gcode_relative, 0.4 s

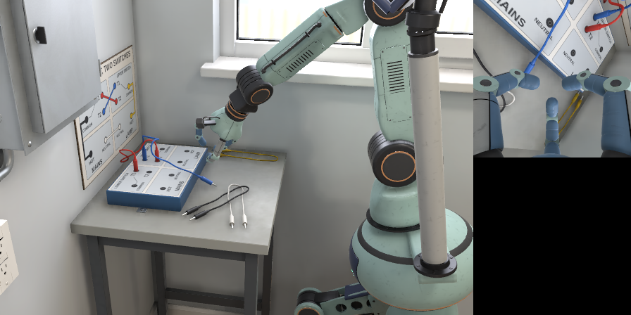R 446 -40 909, 51 -22 -83, 16 -92 35, 32, tips 0 -27 132, 20 11 133, -20 11 133. Base. Camera 167 1156 1465, 15 -89 -43, -99 -17 1

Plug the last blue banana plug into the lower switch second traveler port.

G91 G1 X-21.0 Y18.9 Z-25.6 A-3.3 B-0.5 C-2.5 S23.7
M100 (thumb) 0.0 2.8 -1.5
M100 (index) -4.0 -2.7 -1.9
M100 (middle) 4.0 -2.2 -2.0
